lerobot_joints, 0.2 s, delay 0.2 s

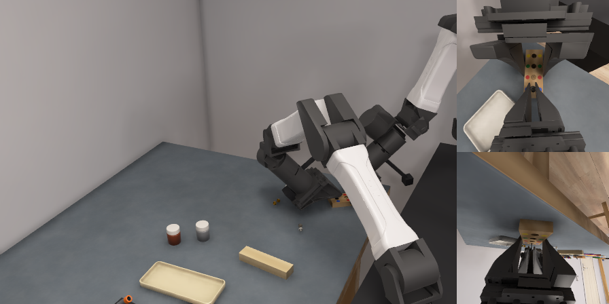R joints 38 1 158 -24 89 -1, 305 -108 14, 55 44 -71, -63 78 0, 39. L joints 37 59 66 63 50 79, 336 -83 33, -47 -46 -76, -71 71 1, 9. Camera -38 955 703, 50 -74 -45, -84 -54 -5
{"right_j1.pos": 37.8, "right_j2.pos": 1.0, "right_j3.pos": 157.5, "right_j4.pos": -23.6, "right_j5.pos": 89.3, "right_j6.pos": -1.0, "right_grip.pos": 52, "left_j1.pos": 36.6, "left_j2.pos": 58.7, "left_j3.pos": 66.0, "left_j4.pos": 62.8, "left_j5.pos": 49.8, "left_j6.pos": 78.9, "left_grip.pos": 12}

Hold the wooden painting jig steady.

{"right_j1.pos": 37.9, "right_j2.pos": 1.0, "right_j3.pos": 157.5, "right_j4.pos": -23.6, "right_j5.pos": 89.3, "right_j6.pos": -1.0, "right_grip.pos": 48, "left_j1.pos": 36.6, "left_j2.pos": 58.7, "left_j3.pos": 66.3, "left_j4.pos": 62.6, "left_j5.pos": 49.8, "left_j6.pos": 78.9, "left_grip.pos": 32}
